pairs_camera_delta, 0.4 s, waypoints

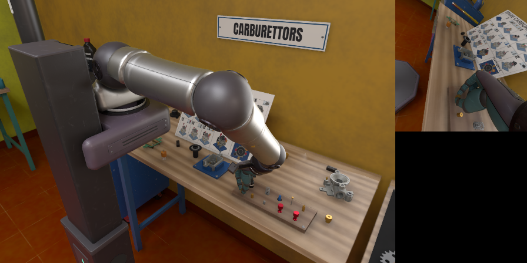R 154 196 930, 2 88 48, -33 -45 83, 0, tips 15 36 124, 16 56 125, 7 44 67, -10 41 60, -22 40 54. Base. Camera 657, -2 -87 -48

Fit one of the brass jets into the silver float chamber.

position x=-9 y=-28 z=+4 rotation rx=+0.2 ry=+6.3 rz=+3.6 grip=+1 thumb thumb_x=+0 thumb_y=+5 thumb_z=-2 index index_x=+1 index_y=-6 index_z=-2 middle middle_x=+0 middle_y=+0 middle_z=+0 ring ring_x=+0 ring_y=+0 ring_z=+0 little little_x=+0 little_y=+0 little_z=+0
